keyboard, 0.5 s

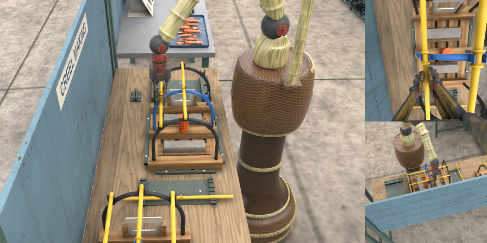R -89 1054 1519, 0 100 0, 100 0 4, 12. Base. Camera 1324, 1 61 79, 100 -1 0

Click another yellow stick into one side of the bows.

> d1 x12
